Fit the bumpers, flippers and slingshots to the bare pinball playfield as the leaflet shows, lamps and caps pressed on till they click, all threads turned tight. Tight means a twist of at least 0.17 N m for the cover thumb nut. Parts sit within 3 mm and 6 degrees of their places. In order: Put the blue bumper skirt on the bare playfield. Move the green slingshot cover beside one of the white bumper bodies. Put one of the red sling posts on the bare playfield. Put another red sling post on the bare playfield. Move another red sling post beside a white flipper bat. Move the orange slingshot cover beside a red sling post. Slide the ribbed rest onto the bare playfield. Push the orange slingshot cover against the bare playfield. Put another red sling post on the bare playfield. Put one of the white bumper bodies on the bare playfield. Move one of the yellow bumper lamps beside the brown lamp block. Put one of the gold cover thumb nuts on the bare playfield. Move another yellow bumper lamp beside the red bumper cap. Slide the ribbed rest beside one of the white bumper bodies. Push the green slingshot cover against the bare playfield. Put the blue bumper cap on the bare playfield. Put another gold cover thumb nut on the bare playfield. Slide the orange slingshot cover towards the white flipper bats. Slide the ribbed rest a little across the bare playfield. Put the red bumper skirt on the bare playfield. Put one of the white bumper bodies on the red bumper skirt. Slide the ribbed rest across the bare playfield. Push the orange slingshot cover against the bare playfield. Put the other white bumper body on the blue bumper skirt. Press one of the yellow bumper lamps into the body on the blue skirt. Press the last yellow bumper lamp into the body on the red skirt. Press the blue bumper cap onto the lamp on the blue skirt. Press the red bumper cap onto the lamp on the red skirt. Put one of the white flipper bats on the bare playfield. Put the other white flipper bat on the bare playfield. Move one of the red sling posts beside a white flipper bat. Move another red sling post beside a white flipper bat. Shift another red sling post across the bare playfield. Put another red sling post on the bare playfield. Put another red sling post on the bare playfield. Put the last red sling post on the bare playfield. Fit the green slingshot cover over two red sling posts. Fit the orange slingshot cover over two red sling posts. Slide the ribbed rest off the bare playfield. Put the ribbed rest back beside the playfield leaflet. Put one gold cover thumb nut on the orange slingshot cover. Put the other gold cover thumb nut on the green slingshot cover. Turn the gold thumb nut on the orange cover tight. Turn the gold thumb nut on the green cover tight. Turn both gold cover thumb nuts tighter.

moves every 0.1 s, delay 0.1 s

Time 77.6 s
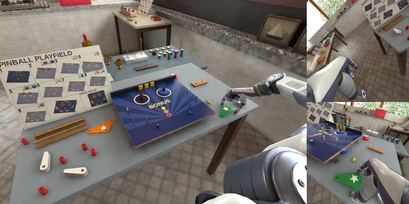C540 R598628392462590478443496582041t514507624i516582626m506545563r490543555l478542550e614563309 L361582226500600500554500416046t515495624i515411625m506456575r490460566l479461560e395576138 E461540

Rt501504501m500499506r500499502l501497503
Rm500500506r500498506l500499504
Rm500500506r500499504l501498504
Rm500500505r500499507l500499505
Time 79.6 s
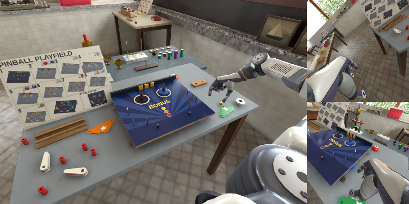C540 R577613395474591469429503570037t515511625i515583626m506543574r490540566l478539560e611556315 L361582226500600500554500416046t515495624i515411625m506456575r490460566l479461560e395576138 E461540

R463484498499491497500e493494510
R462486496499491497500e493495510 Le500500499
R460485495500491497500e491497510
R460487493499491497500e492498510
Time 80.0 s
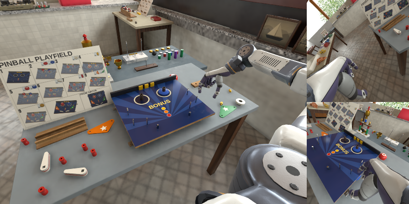C540 R562607394481592465421507561037t515511625i515583626m506543574r490540566l478539560e608554319 L361582226500600500554500416046t515495624i515411625m506456575r490460566l479461560e395576138 E461540

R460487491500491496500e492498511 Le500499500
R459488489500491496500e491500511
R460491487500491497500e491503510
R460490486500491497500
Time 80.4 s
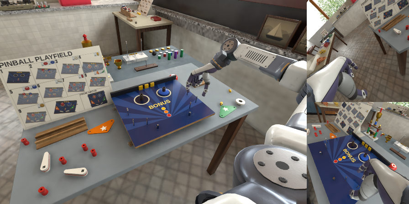C540 R547603390491593463414511551037t515511625i515583626m506543574r490540566l478539560e605554323 L361582226500600500554500416046t515495624i515411625m506456575r490460566l479461560e396576138 E461540

R463492485500492497500
R465492484500493497500
R467493482501493498500e493504507
R470493481502494498500e494504505
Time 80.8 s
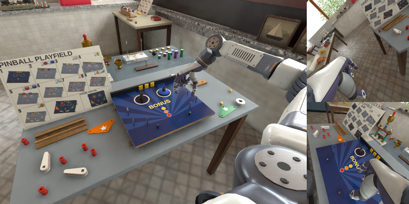C540 R533599384498593463410515542037t515511625i515583626m506543574r490540566l478539560e602555326 L361582226500600500554500416046t515495624i515411625m506456575r490460566l479461560e395576138 E461540

R473493481502495499500e496503503
R477493482502497499500e498501502
R480494483502498499500e500500500
R483494483503498499500e501499499
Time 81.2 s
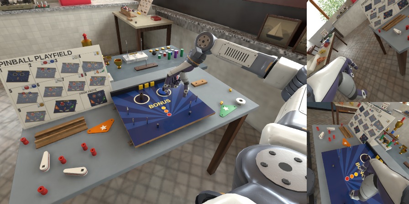C540 R523596376502594467408515537037t515511625i515583626m506543574r490540566l478539560e601555327 L361581226500600500554500416046t515495624i515411625m506456575r490460566l479461560e395576138 E461540

R486493484504499500500e503498497
R490493485504501500500e506496494
R494493487504502500500e507495493
R497493488504503500500e508494491
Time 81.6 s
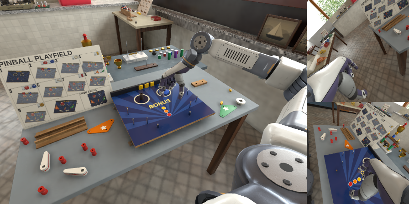C540 R519594371502596472409514539037t515511625i515583626m506543574r490540566l478539560e603555326 L361582226500600500554500416046t515495624i515411625m506456575r490460566l479461560e395576138 E461540

R500492489505504500500e497555497 Le502499500
R503492490505505500500e508522491
R503491490506506501500e508524490 Le499503501
R501491486506508501500e511520488
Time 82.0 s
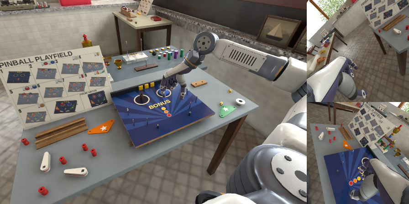C540 R521592369502597476411513544037t515511625i515583626m506543574r490540566l478539560e606555322 L361582226500600500554500416046t515495624i515411625m506456575r490460566l479461560e395576138 E461540

R503490485507509501500e494576494 Le500501501
R505488486508510501500e494573494
R506490488508510501500e494568494
R502487488509510501500e492556496
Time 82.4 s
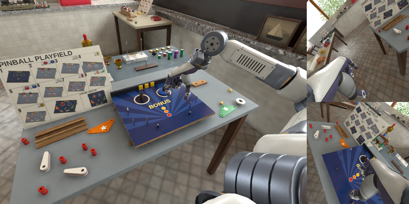C540 R526589366500598483416510554037t515511625i515583626m506543574r490540566l478539560e608565318 L361582226500600500554500416046t515495624i515411625m506456575r490460566l479461560e395576138 E461540

R502486490509510501500e494540495
R506488493508509500500e501519492
R511491496505507499500e507503490
R511493497504506499500e507500491
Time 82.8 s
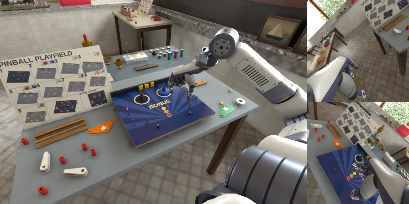C540 R528585364499600492423504564037t515511625i515583626m506543574r490540566l478539560e608576315 L361582226500600500554500416046t515495624i515411625m506456575r490460566l479461560e395576138 E461540

R510493498504506500500e506500491
R509495498504505499500e505501492
R508495498504504499500e504501493
R507496498503504499500e504500494
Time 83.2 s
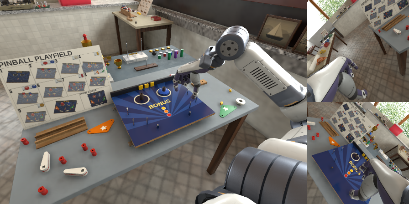C540 R532583363500600498428501569037t515511625i515583626m506543574r490540566l478539560e610577312 L361582226500600500554500416046t515495624i515411625m506456575r490460566l479461560e395576138 E461540

R506496499502504500500e503500495
R505497499e502500497
R503498500501501500500e501499498
R501500500501501499500
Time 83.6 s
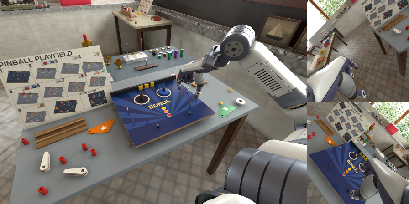C540 R533582363500600499430500571037t515511625i515583626m506543574r490540566l478539560e611576310 L361582226500600500554500416046t515495624i515411625m506456575r490460566l479461560e395576138 E461540

R500499500
hold
hold
hold
Le499505503
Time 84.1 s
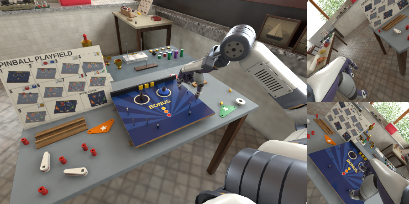C540 R533582363500600500430500572037t515511625i515583626m506543574r490540566l478539560e611576310 L361582226500600500554500416046t515495624i515411625m506456575r490460566l479461560e395576138 E461540

Le497511507
Le496516510
Le495517512
Le495518513
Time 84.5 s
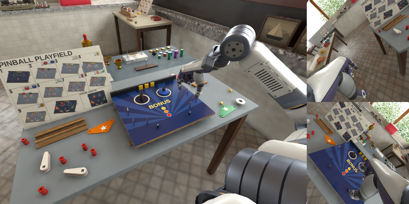C540 R533582363500600500430500572037t515511625i515583626m506543574r490540566l478539560e611576310 L361582226500600500554500416046t515495624i515411625m506456575r490460566l479461560e394581141 E461540

Le495519515
Le495519516
Le495520518
Le495520519
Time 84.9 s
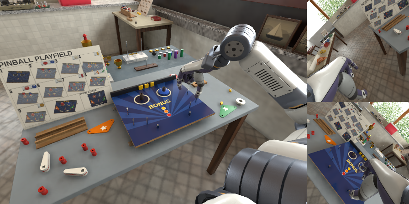C540 R533582363500600500430500572037t515511625i515583626m506543574r490540566l478539560e611576310 L361582226500600500554500416046t515495624i515411625m506456575r490460566l479461560e392589148 E461540

Le495520522
Li500503500e495520523
L500500506500501500500t500489500i500514500
L501500514500502500500e494491501
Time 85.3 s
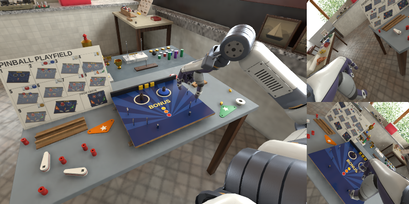C540 R533582363500600500430500572037t515511625i515583626m506543574r490540566l478539560e611576310 L361582226500600500554500416042t515493625i515416625m506456575r490460566l479461560e391596156 E461540

L502499530500504500500t500489500i500513500e488473494
L503500545500507500500t500491500i500510500e481463499
L504500552500508500500t500491500i500504500e476461507
L503500549500508500500t500492500i500504500e477462512
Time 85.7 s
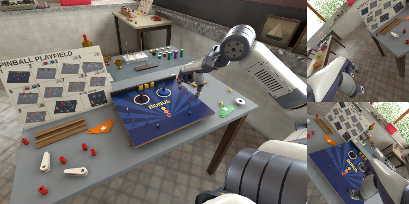C540 R533582363500600500430500572037t515511625i515583626m506543574r490540566l478539560e611576310 L363582242500600499547499412021t514479625i515430625m506456574r490460566l479461560e384583156 E461540

L502500543501507500500t501498499i501505499m500500499r500500499l500500499e480474519
L502500544502507500500t501498500i500502500m500500499r500500499e481497535
L503500551502507500500t500497499i500503499e480515554
L504500558501509500500t500499500i500499500m500500501
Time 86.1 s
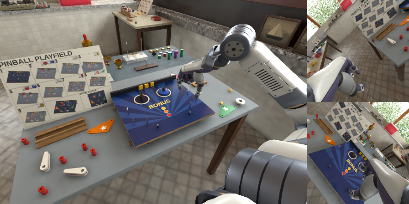C540 R533582363500600500430500572037t515511625i515583626m506543574r490540566l478539560e611576311 L364582259500600500538500408015t515475624i515433625m506456574r490460566l479461559e376579169 E461540

L504499562500509500500t500496499i500504499m500500499r500500499
L505499562500510500500t500500501i500499500m500500501r500500501l500500501
L505499562501510501500t500496500i500503500m500500499r500500499l500500499
L504500562501510501500t500494499i500505500m500500497r500500497l500500497
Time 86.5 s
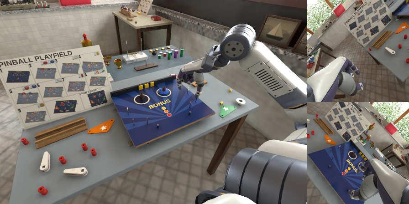C540 R533582363500600500430500572037t515511625i515583626m506543574r490540566l478539560e611576310 L366582283501600499526499403012t515472624i516434624m506457574r490460566l479461559e372583195 E461540

L504500562501509500500t500502500i500498501m500500501r500500501l500500501
L504500563500509500500r500500502l500500501
L504500563501510500500m500500502r500500502
L504501562501510501500i499499500l500500501
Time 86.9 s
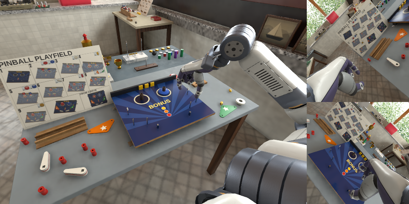C540 R533582363500600500430500572037t515511625i515583626m506543574r490540566l478539560e611576310 L368582311501600499511499401015t515474624i516432625m506457574r490460566l478461559e374581219 E461540

L503502561501510501500
L503507560501510501500e519491552
L503516558501511500500
L503530550501509500500
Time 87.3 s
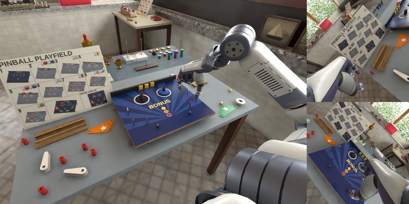C540 R533582363500600500430500572037t515511625i515583626m506543574r490540566l478539560e611576310 L370586334500600499496499400015t515474624i515432625m506457574r490460566l478461560e381577239 E461540

L502544539501505500500
L500553525
L499559512
L499555504
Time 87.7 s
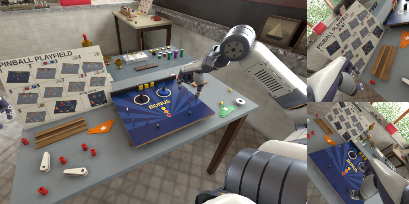C540 R533582363500600500430500572037t515511625i515583626m506543574r490540566l478539560e611576310 L370603343500600499493499400015t515474624i515432625m506457574r490460566l478461560e387582246 E461540

L500542500
L500524500
L500512500
hold
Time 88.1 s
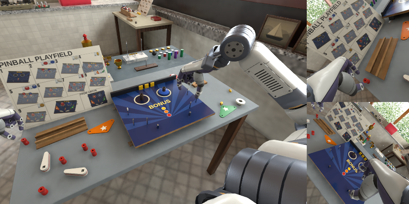C540 R533582363500600500430500572037t515511625i515583626m506543574r490540566l478539560e611576310 L371615343500600500494500400015t515474624i515432625m506457574r490460566l478461560e389588244 E461540

hold
hold
L499506499
L499514500
L498524500
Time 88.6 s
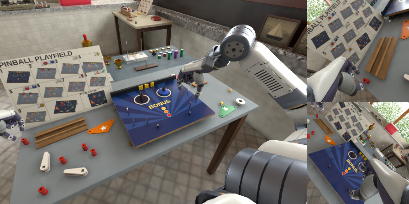C540 R533582363500600500430500572037t515511625i515583626m506543574r490540566l478539560e611576310 L370618343500600500494500400015t515474624i515432625m506457574r490460566l478461560e389589244 E461540

L499528500
L499525500
L500517500
L500509500
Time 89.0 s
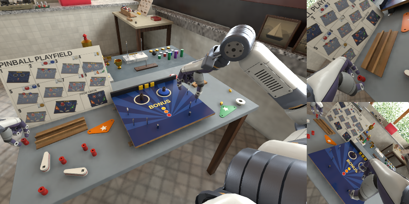C540 R533582363500600500430500572037t515511625i515583626m506543574r490540566l478539560e611576310 L370627343500600500494500400015t515474624i515432625m506457574r490460566l478461560e391593243 E461540

hold
hold
hold
Lt500495500i500505500
hold
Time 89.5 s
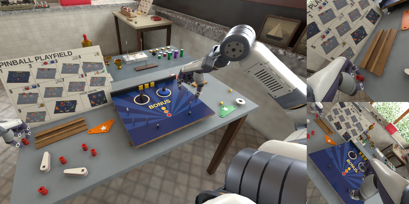C540 R533582363500600500430500572037t515511625i515583626m506543574r490540566l478539560e611576310 L370628343500600500494500400014t515473624i515433625m506457574r490460566l478461560e391593243 E461540

Lt500495500i501505500
Lt500496500i501505500
Lt500496500i501505500
Lt500496500i500505500
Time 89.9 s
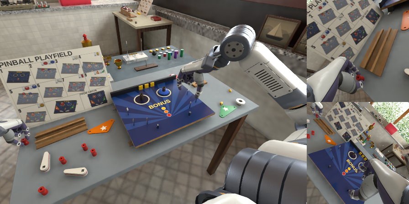C540 R533582363500600500430500572037t515511625i515583626m506543574r490540566l478539560e611576310 L370628343500600500494500400005t515468624i516439626m506457574r490460566l478461560e391593243 E461540

Lt500498499i500503499
Lt501493497i501508497m500500499r500500498l501500498
Lt501487496i502512495m500500497r500500497
Lt501486495i502513495r500500497l501500497
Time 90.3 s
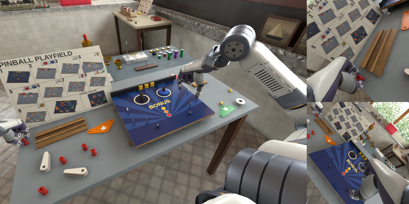C540 R533582363500600500430500572037t515511625i515583626m506543574r490540566l478539560e611576310 L370628343500600500494500400004t515467624i516441625m507457573r490460564l479461558e391593243 E461540

Lt501486496m500500497r500500497
Lm500500497r500500497l501500497
Lm500500497r500500497
Lm500500497r500500497l500500498
Lm500500497r500500497l500500498
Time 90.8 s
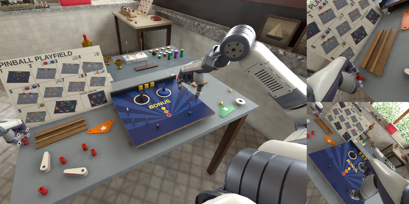C540 R533582363500600500430500572037t515511625i515583626m506543574r490540566l478539560e611576310 L370628343500600500494500400003t515467624i516441625m507456568r491460560l479461555e391593243 E461540

hold
Lm500500497r500499498l500499498
L500498500
L500495500
L499490500m500499498r499499499l500499499
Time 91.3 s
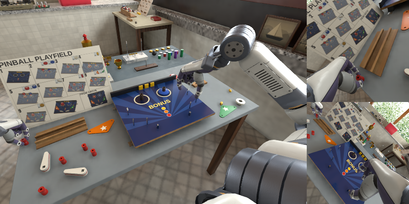C540 R533582363500600500430500572037t515511625i515583626m506543574r490540566l478539560e611576310 L370627343500600500494500400003t515467624i516441625m507456564r491460557l479460552e391593243 E461540

L499484500
L500472500
L500461500i502512496r500498499l500499499
L500453500
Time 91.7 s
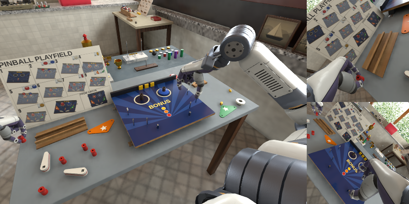C540 R533582363500600500430500572037t515511625i515583626m506543574r490540566l478539560e611576310 L370617343500600500494500400004t515467624i516441625m507455563r490458556l478458551e389589244 E461540

L500454500
L501464500
L501477501
L501489501
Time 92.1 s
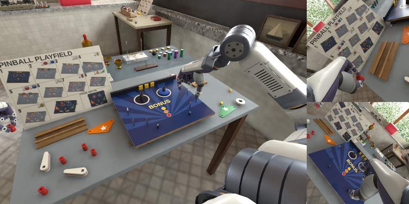C540 R533582363500600500430500572037t515511625i515583626m506543574r490540566l478539560e611576310 L370603343500600500494500400004t515466624i516441625m507455563r490457556l478458551e387582246 E461540

hold
hold
hold
B499499499
B498494489
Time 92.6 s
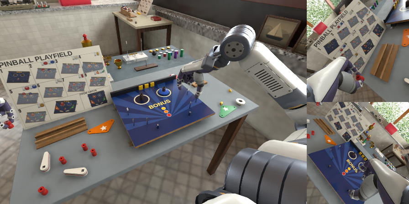C540 R533582363500600500430500572037t515511625i515583626m506543574r490540566l478539560e611576310 L370602344500600500494500400004t515466624i516441625m507455563r490457556l478458551e388582247 E461540

L500500499 B497483472
B495473454
B493466443
B494464441
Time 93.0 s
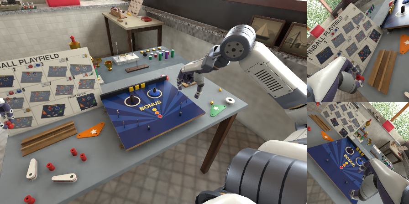C540 R534582363501600500430500572037t515511625i515583626m506543574r490540566l478539560e616576309 L370602343501600500494500400004t515466624i516441625m507455563r490457556l478458551e391582250 E461540

L501499499500500501500 B497469449
B499480466
B500492486
L495501497
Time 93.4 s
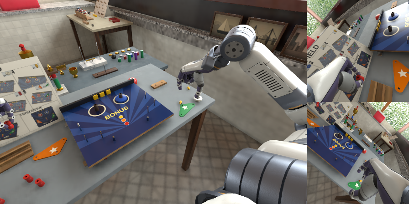C540 R533582363500600500430500572037t515511625i515583626m506543574r490540566l478539560e610577309 L370602343499600499494499400004t515466624i516441625m507455563r490457556l478458551e386582246 E460540

hold
hold
hold
hold
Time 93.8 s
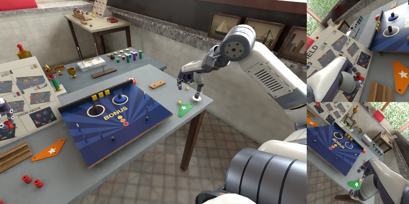C540 R533582363500600500430500572037t515511625i515583626m506543574r490540566l478539560e611576310 L370602343500600500494500400004t515466624i516441625m507455563r490457556l478458551e387582246 E461540

hold
hold
L508500501500499500500
L519499503500498500500
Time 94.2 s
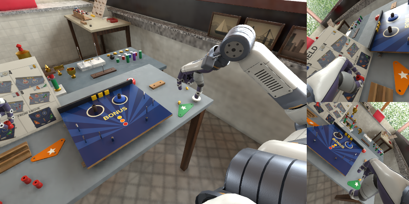C540 R533582363500600500430500572037t515511625i515583626m506543574r490540566l478539560e611576310 L370602343500600500494500400004t515466624i516441625m507455563r490457556l478458551e387582246 E461540

L536499506500497500500
L547499507500496500500
L557500508500495500500
L559499509500495500500
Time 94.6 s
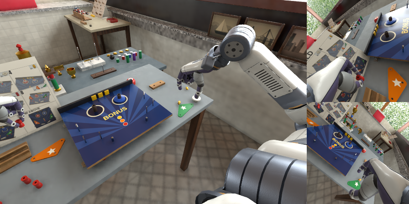C540 R533582363500600500430500572037t515511625i515583626m506543574r490540566l478539560e611576310 L384601345500600500498500400004t515466624i516441625m507455563r490457556l478458551e390587248 E461540

L560499509500495500500
L560498509500495499500
L559499509500494499500
L560499509499494500500
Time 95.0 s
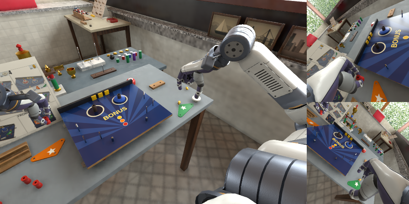C540 R533582363500600500430500572037t515511625i515583626m506543574r490540566l478539560e611576310 L411601349500600500507500400004t515466624i516441625m507455563r490457556l478458551e398591253 E461540

L560499509500494500500
L558502509500495500500
L548517507500496500500
L534531505500497500500
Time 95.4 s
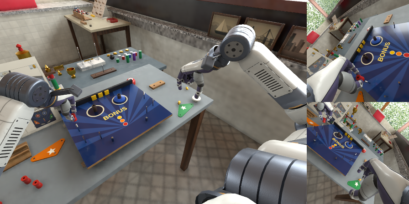C540 R533582363500600500430500572037t515511625i515583626m506543574r490540566l478539560e611576310 L433603352500600500514500401004t515466624i516441625m507455563r490457556l478458551e407593260 E461540

L518535503
L506527501
L500518500
L500513500
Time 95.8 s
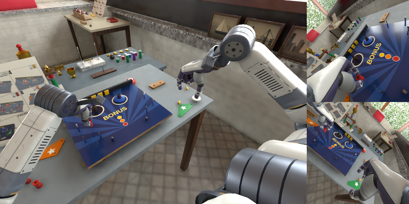C540 R533582363500600500430500572037t515511625i515583626m506543574r490540566l478539560e611576310 L438613352500600500515500401004t515466624i516441625m507455563r490457556l478458551e411599258 E461540

L500508500
L500506500e498500498
hold
hold
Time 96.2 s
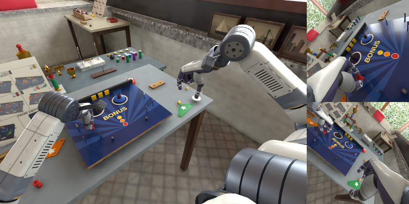C540 R533582363500600500430500572037t515511625i515583626m506543574r490540566l478539560e611576310 L438617353500600500515500401004t515466624i516441625m507455563r490457556l478458551e411599258 E461540

hold
hold
Lt500494498i501507498
Lt499500500i500501500
Lt500502500i500498500
